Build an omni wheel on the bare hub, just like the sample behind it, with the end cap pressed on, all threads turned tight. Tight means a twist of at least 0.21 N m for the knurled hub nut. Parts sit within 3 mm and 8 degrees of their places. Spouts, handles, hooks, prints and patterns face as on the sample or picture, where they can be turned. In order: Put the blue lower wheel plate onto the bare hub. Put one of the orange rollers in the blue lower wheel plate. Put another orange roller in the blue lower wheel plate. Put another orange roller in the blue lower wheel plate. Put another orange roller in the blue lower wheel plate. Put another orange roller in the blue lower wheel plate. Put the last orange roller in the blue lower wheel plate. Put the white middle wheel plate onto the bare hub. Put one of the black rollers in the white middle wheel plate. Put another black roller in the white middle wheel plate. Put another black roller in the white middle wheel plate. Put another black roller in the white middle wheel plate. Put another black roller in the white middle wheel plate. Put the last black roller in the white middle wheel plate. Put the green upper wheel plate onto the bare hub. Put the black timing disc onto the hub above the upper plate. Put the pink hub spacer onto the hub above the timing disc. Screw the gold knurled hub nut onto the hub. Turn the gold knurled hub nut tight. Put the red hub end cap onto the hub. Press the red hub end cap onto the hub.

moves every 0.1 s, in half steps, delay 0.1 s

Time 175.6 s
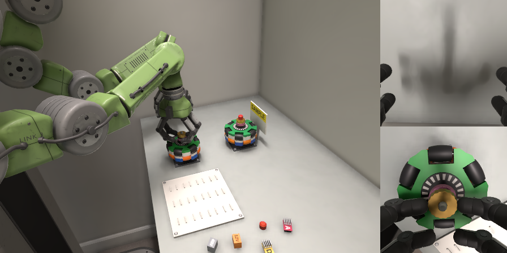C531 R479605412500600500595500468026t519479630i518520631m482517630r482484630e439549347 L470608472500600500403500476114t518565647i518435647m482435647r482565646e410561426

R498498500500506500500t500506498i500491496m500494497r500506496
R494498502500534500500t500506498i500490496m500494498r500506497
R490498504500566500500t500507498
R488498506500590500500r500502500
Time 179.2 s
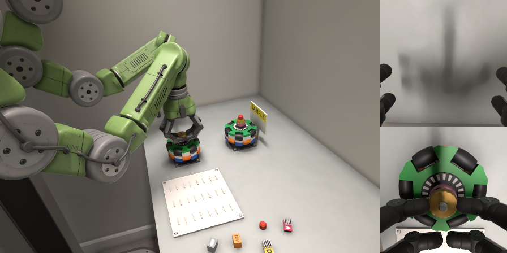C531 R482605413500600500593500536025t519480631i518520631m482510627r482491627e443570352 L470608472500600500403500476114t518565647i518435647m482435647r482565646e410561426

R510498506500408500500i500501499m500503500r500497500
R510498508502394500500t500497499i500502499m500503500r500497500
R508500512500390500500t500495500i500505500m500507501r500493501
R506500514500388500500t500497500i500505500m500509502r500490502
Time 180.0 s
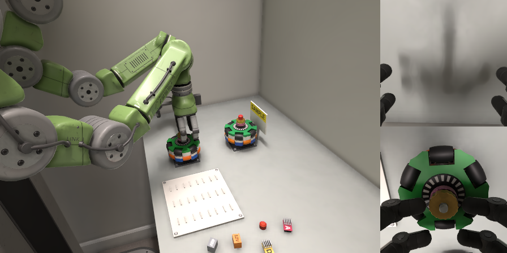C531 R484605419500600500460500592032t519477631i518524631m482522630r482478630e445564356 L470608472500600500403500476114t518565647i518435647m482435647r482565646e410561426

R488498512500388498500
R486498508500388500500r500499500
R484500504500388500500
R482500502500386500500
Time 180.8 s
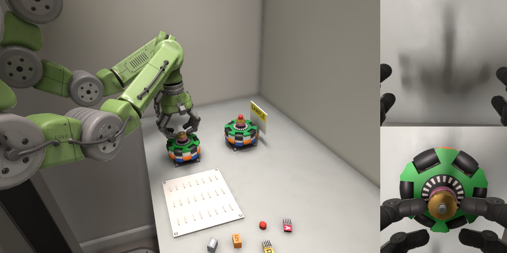C531 R478606421500600500415500448031t519477631i518524631m482523631r482477631e441559354 L470608472500600500403500476114t518565647i518435647m482435647r482565646e410561426

R486498486500388500500
R490500484500388500500
R494500482500388500500
R496498480500388500500
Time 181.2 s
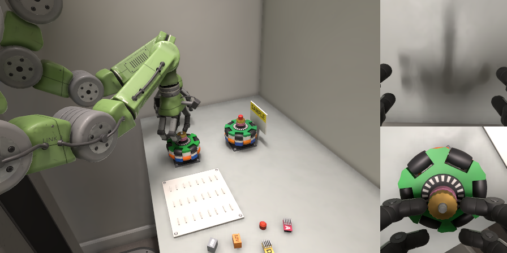C531 R476606418500600500483500401031t519477631i518524631m482523631r482477631e439556351 L470608472500600500403500476114t518565647i518435647m482435647r482565646e410561426

R500498480500388500500
R504500482500388500500
R508500484500388500500
R510498486500392500500
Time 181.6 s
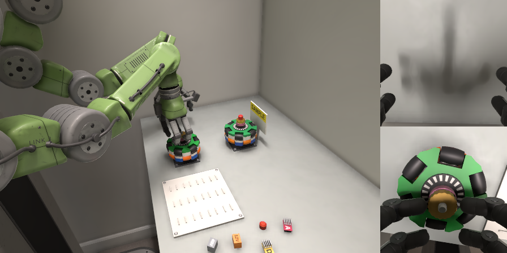C531 R476606414500600500554500416031t519477631i518524631m482523631r482477631e438554348 L470608472500600500403500476114t518565647i518435647m482435647r482565646e410561426

R510498488500406500500
R508500492500424500500
R504500496500456500500
hold
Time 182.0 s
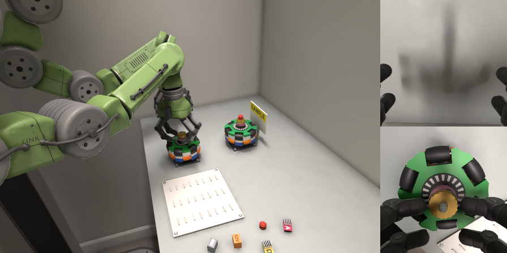C531 R479606413500600500594500467031t519477631i518524631m482523631r482477631e439550347 L470608472500600500403500476114t518565647i518435647m482435647r482565646e410561426

R500498498
hold
Rt500503500i500497500m500497500r500503500
Rt500505500i500495500m500495500r500505500
Rt500505500i500495500r500505500
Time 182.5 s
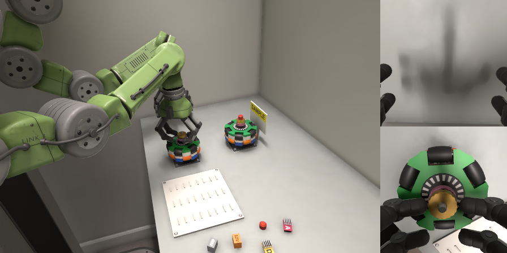C531 R479606413500600500595500467027t519479631i518522631m482521631r482479631e439550347 L470608472500600500403500476114t518565647i518435647m482435647r482565646e410561426

Rt500499500i500495500m500495500r500505500
Rt500499499i500499499m500499499r500501499
Rt500501498i500496497m500497498r500503498
Rt500505497i500493496m500495497r500505497
Rt500506497i500492496m500494497r500507497
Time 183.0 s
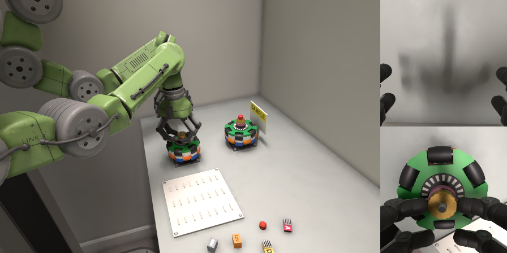C531 R479606413500600500595500467025t519479630i518520630m482517629r482483629e439550347 L470608472500600500403500476114t518565647i518435647m482435647r482565646e410561426

R496498498500506498500t500505498r500505498e498484498 Le500502500
R492498500500534498500t500506498i500491497m500495499r500505499
R490498502500564500500t500507498i500490497
R488498506502590500500
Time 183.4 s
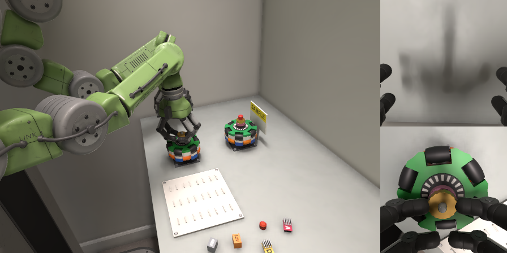C531 R478606413500600500587499451023t519480630i518519630m482511627r482490627e438549347 L470608472500600500403500476114t518565647i518435647m482435647r482565646e410561426

R488498510502606500500
R490498514500612500500
R492498516500614500500
R498500516500614500500
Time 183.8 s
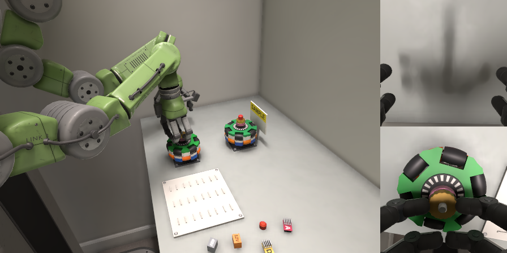C531 R476606415500600500537500407022t519480631i518519631m482509627r482491627e439552348 L470608472500600500403500476114t518565647i518435647m482435647r482565646e410561426

R500500514500612500500
R504500514500612500500
R508500512502612500500
R510498510502612500500
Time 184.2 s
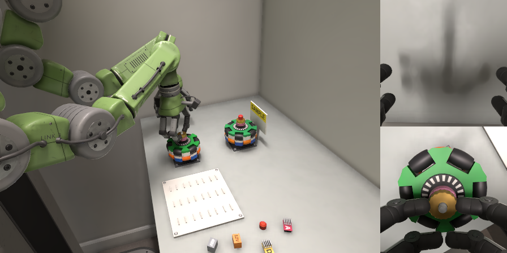C531 R476606419500600500445500417022t519481630i518519631m482509627r482491627e441556353 L470608472500600500403500476114t518565647i518435647m482435647r482565646e410561426

R512498508500614500500
R514500504500614500500
R516500500500614500500
R516500496500612500500t500505498
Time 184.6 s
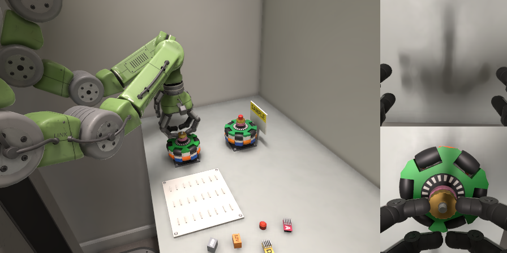C531 R479606421500600500403500477022t519481631i518519631m482509627r482491627e442559355 L470608472500600500403500476114t518565647i518435647m482435647r482565646e410561426

R516500494500612500500m500501501r500499501
R514498490500612498500
R512498486500612498500i500491496
R510500484502614500500
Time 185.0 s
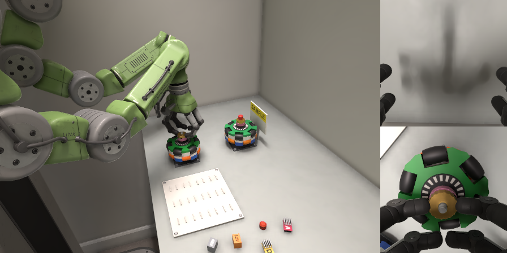C531 R483606420500600499425501567023t519480631i518519631m482509628r482491628e444562356 L470608472500600500403500476114t518565647i518435647m482435647r482565646e410561426

R506500482502614500500
R502500480500612500500
R500500480500612500500
R496500480500612500500
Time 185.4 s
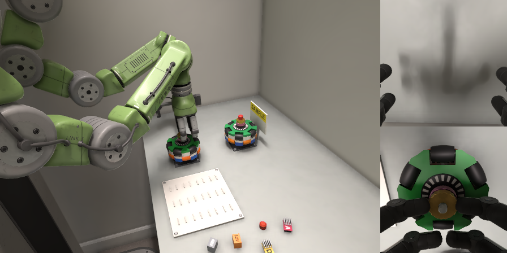C531 R485606417500600500502500600023t519480631i518519631m482510628r482490628e445566354 L470608472500600500403500476114t518565647i518435647m482435647r482565646e410561426

R492500482500612500500
R488500484500612500500
R486498486500610500500
R486498490500596500500
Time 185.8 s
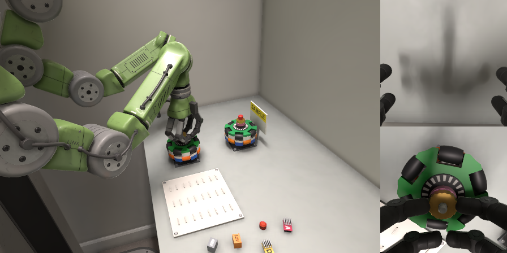C531 R483606413500600500576500565023t519481631i518519631m482510628r482490628e443570352 L470608472500600500403500476114t518565647i518435647m482435647r482565646e410561426

R488500494500574500500
R492500496500542500500
hold
hold
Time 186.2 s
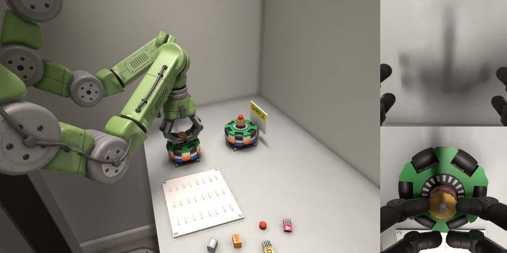C531 R481606413500600500597500524023t519480631i518519631m482510628r482490628e443571352 L470608472500600500403500476114t518565647i518435647m482435647r482565646e410561426

R498498498t500504498i500493497
R500496498500494500500t500501499i500498499
R504498498500470498500t500499500i500501500
R506498500500442498500t500499500i500501500m500502500r500498500
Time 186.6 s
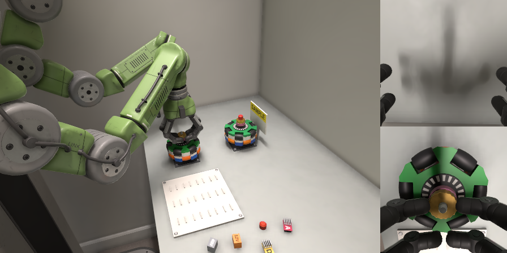C531 R481606413500600500597500526023t519480631i518519631m482510628r482490628e443571352 L470608472500600500403500476114t518565647i518435647m482435647r482565646e410561426

R508498504500418500500t500498500i500501500m500503500r500497500
R510498508500404500500t500497500i500502500m500504500r500496500
R510498510500398500500t500495500i500505500m500508501r500492501
R506498512500398500500t500498500i500505499m500510502r500490502
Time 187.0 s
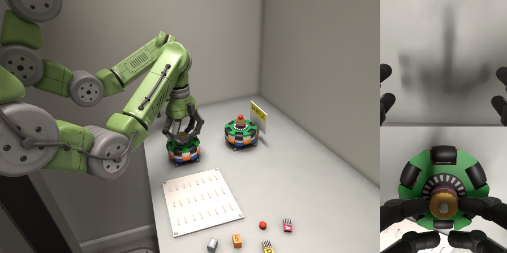C531 R484606414500600500560500580029t519477631i518522631m482513628r482487628e444568353 L470608472500600500403500476114t518565647i518435647m482435647r482565646e410561426

R502498514500398500500i500502499
R500498514500396500500t500501500i500499500m500506502r500494502
R498500512502396500500t500501500i500498500
R496500512502396500500i500498500
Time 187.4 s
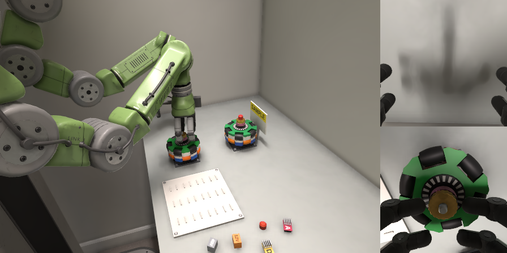C531 R484606418500600499486501599033t519476631i518525631m482522630r482478630e445565355 L470608472500600500403500476114t518565647i518435647m482435647r482565646e410561426

R492498512500396500500
R488498510500398500500
R486500508500398500500
R484500504500398500500
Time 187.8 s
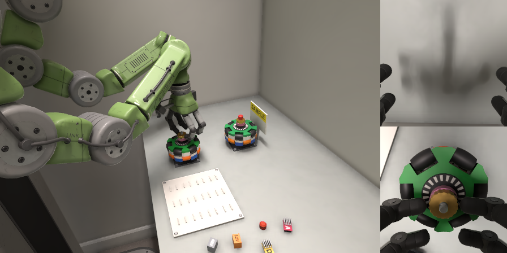C531 R483606420500600500420500560031t519476631i518524631m482523630r482477631e444562357 L470608472500600500403500476114t518565647i518435647m482435647r482565646e410561426

R484498502500398500500
R482498500502396500500
R482498496502396500500
R484500492500400500500
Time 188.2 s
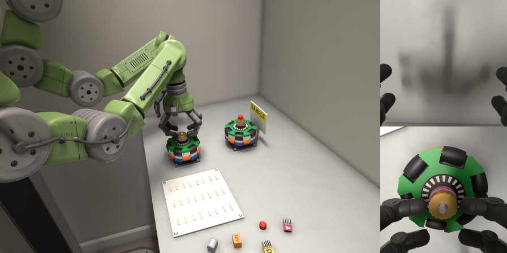C531 R479606421500600500401500486031t519476631i518523631m482523630r482477631e442560355 L470608472500600500403500476114t518565647i518435647m482435647r482565646e410561426

R488500492500414500500
R492498494500432500500
R494498494500462500500
hold
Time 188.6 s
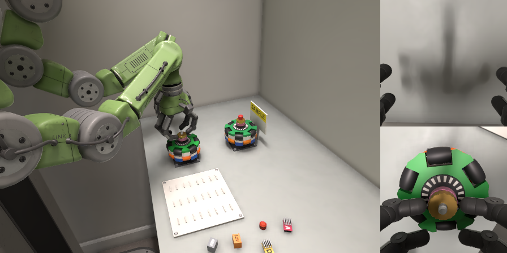C531 R477606420500600500425500433031t519476631i518523631m482523630r482477631e441559354 L470608472500600500403500476114t518565647i518435647m482435647r482565646e410561426

R498500498
hold
Rt500503500i500497500m500497500r500503500
Rt500505500i500495500m500495500r500505500
Rt500505500i500495500
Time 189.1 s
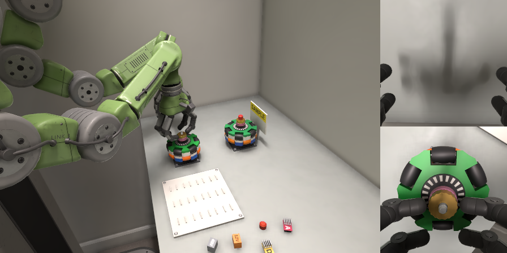C531 R477606420500600500426500432030t519477631i518523631m482523630r482477631e441559354 L470608472500600500403500476114t518565647i518435647m482435647r482565646e410561426

Rt500504500i500495500m500495500r500505500
Rt500498500i500500499m500495500r500505500
Rt500498499i500500499m500495500r500505500
Rm500495500r500505500
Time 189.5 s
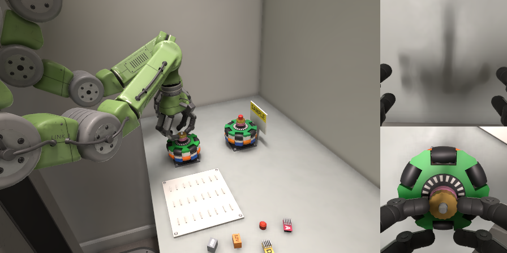C531 R477606420500600500426500432024t519480631i518520631m482517630r482483631e441559354 L470608472500600500403500476114t518565647i518435647m482435647r482565646e410561426

Rm500495500r500505500
Rm500495500r500505500
Rm500495500r500505500
Rm500495500r500505500
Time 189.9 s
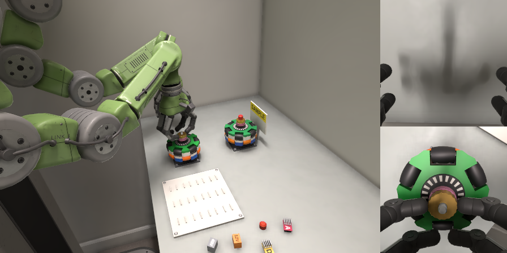C531 R477606420500600500426500432027t519478630i518521631m482510631r482490631e441559354 L470608472500600500403500476114t518565647i518435647m482435647r482565646e410561426

Rm500495500r500505500
Rt500506499i500494498m500495497r500505497
Rt500514494i500483491m500485489r500515489
Rt500520489i500473483m500477480r500523480
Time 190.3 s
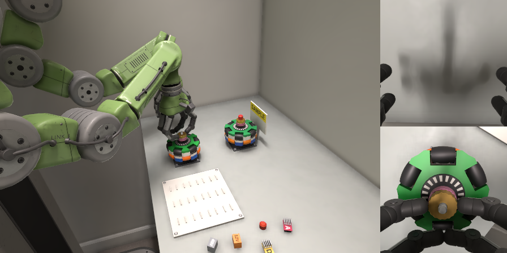C531 R477606420500600500426500432024t519480630i518520630m482506630r482494630e441559354 L470608472500600500403500476114t518565647i518435647m482435647r482565646e410561426

Rt500520487i500472480m500475478r500525478
R498498498500504500500t500522487i500470480m500474479r500526479
R502498500500530498500
R506498502500562498500
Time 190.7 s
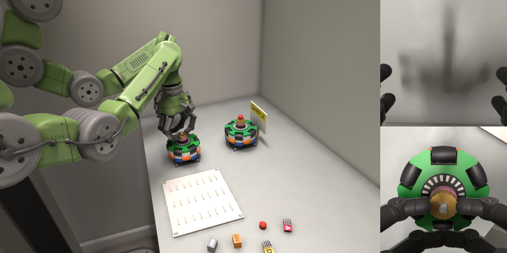C531 R477606420500600500424500435021t520482630i518519630m482505629r482495629e441559354 L470608472500600500403500476114t518565647i518435647m482435647r482565646e410561426

R510498502500586500500i500469479
R514498500502600500500
R516500498502608500500
R514500496500610500500
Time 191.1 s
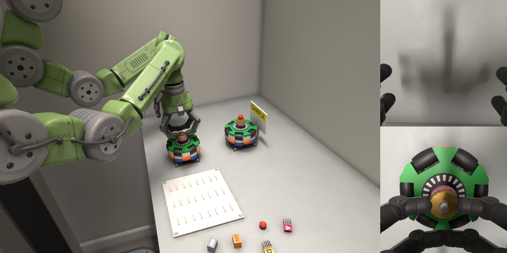C531 R480606421500600500401500486021t520482631i518520631m482505629r482495629e443561356 L470608472500600500403500476114t518565647i518435647m482435647r482565646e410561426

R514500492500608500500
R512500488500608500500
R510500486500608500500
R508500484500608500500
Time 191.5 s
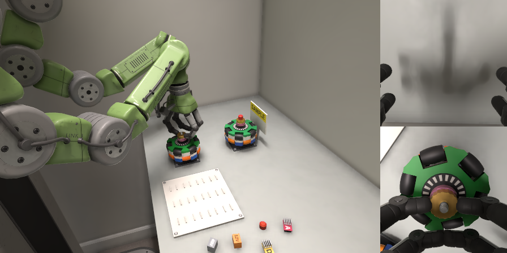C531 R483606420500600500430500571021t520482631i518520631m482505629r482495629e445564356 L470608472500600500403500476114t518565647i518435647m482435647r482565646e410561426

R504500482500610500500
R502500482500606500500
R498500484500596500500
R496498484500586500500
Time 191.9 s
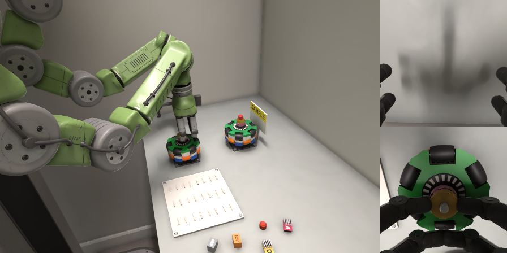C531 R485606417500600500503500600021t520482631i518520631m482505629r482495629e445567355 L470608472500600500403500476114t518565647i518435647m482435647r482565646e410561426

R494498486500580500500e496506492
R494498488500578498500e494502492
R492498488500576500500t498521486i501469478r500526478e494496490 Le500502500
R490500490500574500500i501469478
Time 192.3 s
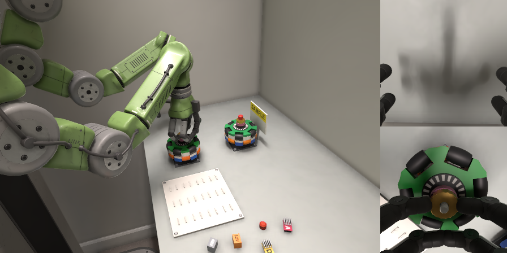C531 R484606414500600500559500581021t520483631i518520631m482505629r482495629e443568352 L470608472500600500403500476114t518565647i518435647m482435647r482565646e410561426

R492500492500572500500i501469478
R492500492500564500500i501469478
R496500494500540500500i501469478
Ri501469478
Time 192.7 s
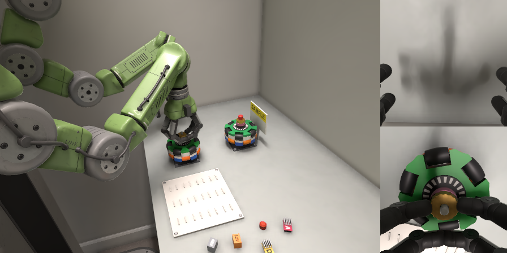C531 R482606413500600500590500544021t517482631i518520631m482505629r482495629e443569352 L470608472500600500403500476114t518565647i518435647m482435647r482565646e410561426

hold
hold
R500498496t501511494i501482491m500485490r500515490
Rt500500501i500499500m500499500r500501500
Rt500499500i500501500m500501500r500499500
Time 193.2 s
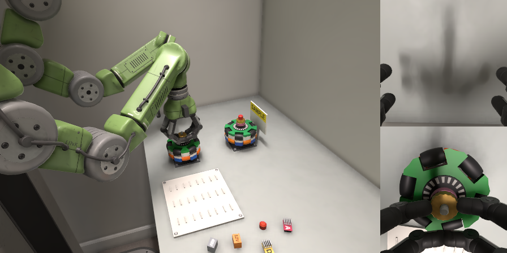C531 R482606413500600500591500541021t517482631i518520631m482505629r482495629e443569352 L470608472500600500403500476114t518565647i518435647m482435647r482565646e410561426

R500496496t500498500i500502500m500501500r500499500
R504484492500492500500t500498499i500502499m500501499r500499499
R508474484500478500500t500497500i500502499m500502499r500498499
R518482470500458498500t501492500i500507500m500512500r500488500
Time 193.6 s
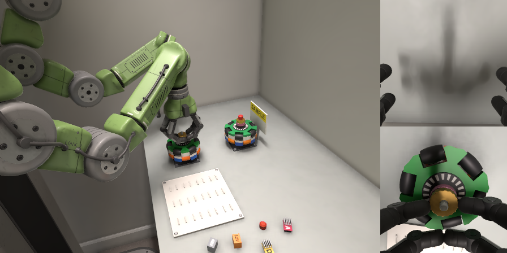C531 R483604412500600500589500545026t517480631i518522631m482507630r482493630e443568351 L470608472500600500403500476114t518565647i518435647m482435647r482565646e410561426

R526494456500438498500t501494500i500505500m500516501r500484501
R529502450500430500500t501497500i500502500m500515501
R530506452500430500500t501502500i500498500
R530508452498430500500t501502499i500498500r500496500
